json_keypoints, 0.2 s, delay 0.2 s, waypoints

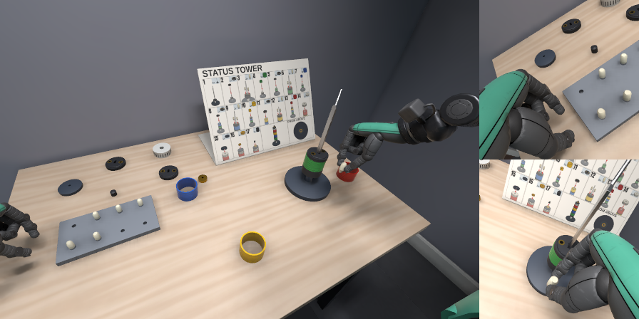R 437 -420 928, 0 29 -96, 100 1 0, 1, tips 15 34 125, 16 56 126, 7 44 64, -10 42 58, -21 42 53. L 513 251 827, -2 -29 -96, -100 8 0, 13, tips 15 -27 125, 16 -67 126, 6 -43 74, -10 -40 66, -22 -39 60. Base. Head -21 31. Camera 160 -32 1259, 70 -30 -65, -35 -94 6
{"right": {"points": [437.3, -455.0, 1042.5, 426.3, -419.8, 927.8, 447.2, -419.6, 927.8], "thumb": [15.0, 34.4, 124.8], "index": [15.9, 56.4, 125.8], "middle": [6.8, 44.1, 64.1], "ring": [-9.9, 41.5, 58.1], "little": [-21.4, 41.5, 52.6]}, "left": {"points": [515.0, 285.6, 942.2, 496.6, 252.3, 827.2, 529.2, 249.8, 827.4], "thumb": [15.2, -27.3, 124.7], "index": [15.5, -66.5, 125.9], "middle": [6.3, -43.4, 74.1], "ring": [-9.8, -40.1, 66.2], "little": [-21.7, -38.8, 59.9]}, "base": [0.0, 0.0, 0.000], "head": [-0.361, 0.539]}

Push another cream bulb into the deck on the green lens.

{"right": {"points": [515.7, -507.8, 1050.7, 504.9, -473.0, 935.9, 524.9, -472.8, 935.9], "thumb": [16.0, 42.9, 122.6], "index": [17.9, 47.9, 123.7], "middle": [6.7, 44.1, 64.0], "ring": [-10.2, 41.1, 58.2], "little": [-20.4, 40.7, 53.3]}, "left": {"points": [515.3, 285.5, 941.5, 496.8, 252.2, 826.5, 529.4, 249.7, 826.6], "thumb": [15.3, -27.4, 124.7], "index": [15.4, -66.7, 125.9], "middle": [6.0, -43.5, 74.6], "ring": [-9.9, -39.8, 66.3], "little": [-21.5, -38.8, 60.0]}, "base": [0.0, 0.3, 0.001], "head": [-0.359, 0.538]}
